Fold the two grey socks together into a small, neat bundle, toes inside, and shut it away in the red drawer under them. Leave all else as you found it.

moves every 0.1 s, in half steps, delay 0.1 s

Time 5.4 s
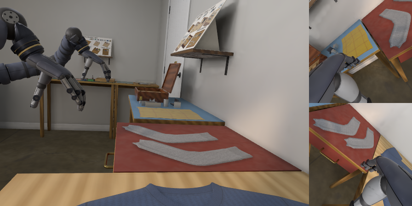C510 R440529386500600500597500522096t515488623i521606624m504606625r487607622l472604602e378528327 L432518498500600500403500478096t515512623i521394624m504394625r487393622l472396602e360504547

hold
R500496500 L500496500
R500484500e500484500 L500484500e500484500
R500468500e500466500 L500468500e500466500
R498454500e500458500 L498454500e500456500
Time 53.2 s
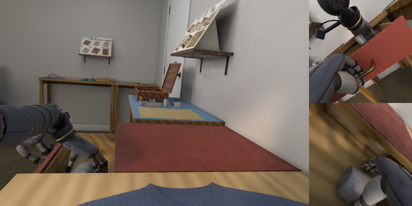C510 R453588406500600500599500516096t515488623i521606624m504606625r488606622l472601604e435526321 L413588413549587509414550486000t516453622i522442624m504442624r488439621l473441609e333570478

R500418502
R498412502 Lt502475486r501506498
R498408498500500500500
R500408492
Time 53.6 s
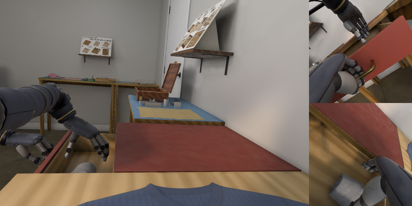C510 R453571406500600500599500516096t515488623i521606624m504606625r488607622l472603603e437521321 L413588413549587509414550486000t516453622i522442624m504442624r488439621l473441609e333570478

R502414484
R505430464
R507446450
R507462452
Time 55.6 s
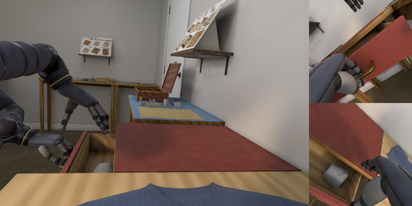C510 R455547393500600500599500516096t515488623i521606624m504606625r488607622l472603603e430505308 L432588416549587509414549486000t515454622i519445624m504445624r488442621l472441609e343564477

L580494513r500503499
L580492513t505472484e544466489
L580492513i501513494e546460489
L570492511t505471484l501504499e536470483
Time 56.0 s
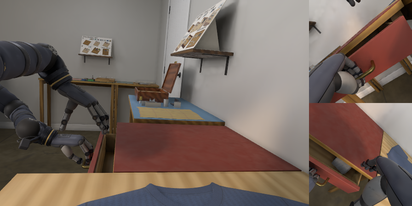C510 R455547393500600500599500516096t515488623i521606624m504606625r488607622l472603603e430505308 L450588419549587509414550486000t515455623i519445624m504445624r488442621l472442609e351559474

L556492509e526478482
L542492507
L530492505498500498500
L524492502m501500500
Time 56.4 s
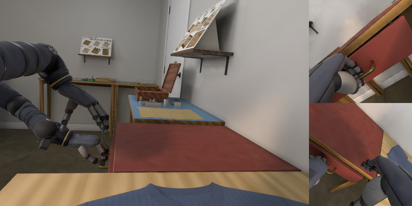C510 R455547393500600500599500516096t515488623i521606624m504606625r488607622l472603603e430505308 L462588421549587509414550486000t515455623i520445624m504445624r488442621l472442609e357554470

L522492502e516482494
L514492502e514482500
Li500513495l500504499
Li500512495m500505497
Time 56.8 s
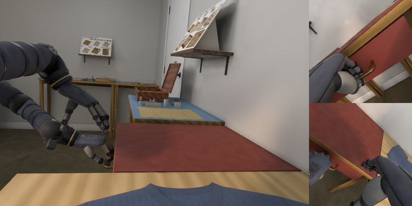C510 R455547393500600500599500516096t515488623i521606624m504606625r488607622l472603603e430505308 L466588422549587509414550486000t515455623i520445623m505445624r488442621l472442608e360551468

hold
hold
Lm500503498
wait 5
Lt503475487i499509496r500502499
L500492500t501490496i500504498m500501499r500501500l500501500
L500492502t500501500i500499500m500499500r500499500l500499500
L498494504t500501500i500498500m500498500r500498500l500498500
Lt500501499i500496500m500497500r500496500l500497500
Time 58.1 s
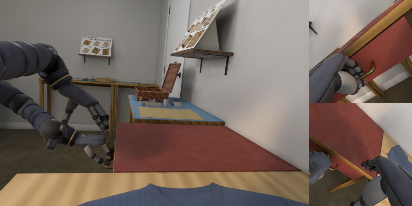C510 R455547393500600500599500516096t515488623i521606624m504606625r488607622l472603603e430505308 L466587422549587509415550486000t515458624i521445624m505445623r488442621l472442608e360550468

L494496504t500501499i500496500m500496500r500495500l499495500
L484478502t500513500i500488501m500489501r500489501l500491500
L474458500t500517500i500487501m500486501r500490501l500490501
L460450501t500517499m499487501r500494501l500491501
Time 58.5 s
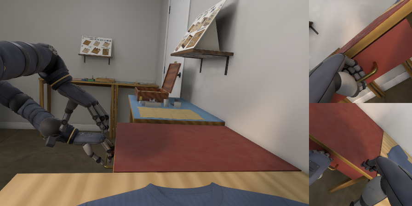C510 R455547393500600500599500516096t515488623i521606624m504606625r488607622l472603603e430505308 L465585422550586508415550486010t515464624i521438624m505439624r488436621l472436609e360550470

L450452507t500507500i500497501m499496501
L436462519t500500501e477500552
L428472527e469502557
L436482525e469506547
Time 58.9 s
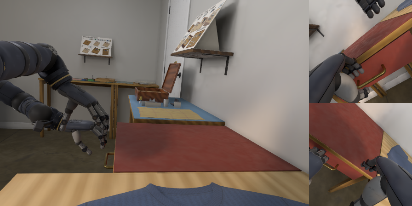C510 R455547393500600500599500516096t515488623i521606624m504606625r488607622l472603603e430505308 L454574424550586508415551486034t515478624i521429625m504429625r488430622l472428609e356550479

L454488519m500501500
L476496510
hold
L498502500r499500500
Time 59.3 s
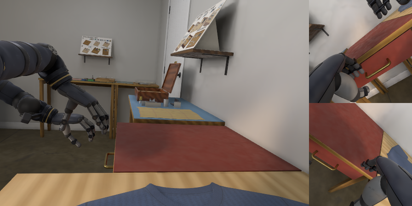C510 R455547393500600500599500516096t515488623i521606624m504606625r488607622l472603603e430505308 L443571428550586508415551486031t515476625i521430626m504430625r488430622l472428609e351551486

hold
hold
L500500500
hold
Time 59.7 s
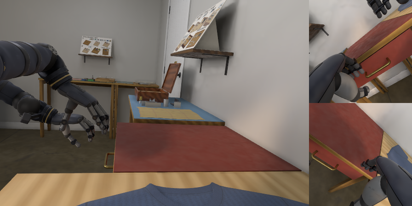C510 R455547393500600500599500516096t515488623i521606624m504606625r488607622l472603603e430505308 L443571428549586508415550486031t515476625i521430626m504430625r487430622l472428609e351551487

hold
hold
hold
hold
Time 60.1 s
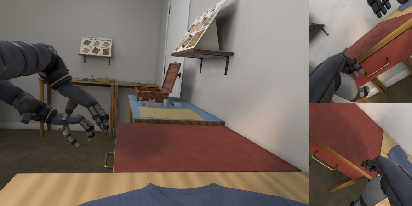C510 R455547393500600500599500516096t515488623i521606624m504606625r488607622l472603603e430505308 L443571428549587508415550486031t515476625i521430626m504430625r487430622l472428609e351551486

done
